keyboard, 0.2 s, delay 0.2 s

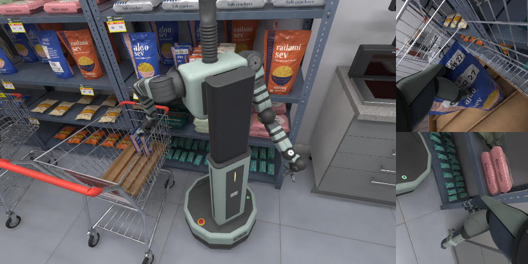R 454 1067 769, 20 97 -12, -15 15 98, 81, tips 13 -10 103, 18 89 104, 3 90 105, -11 90 102. L -461 1005 1099, 0 100 1, 95 1 -32, 6, tips 13 -28 105, 18 -47 106, 3 -47 105, -11 -44 103. Base. Camera 1631, -5 67 74, 100 8 0

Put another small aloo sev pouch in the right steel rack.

L> r3 w1 x6
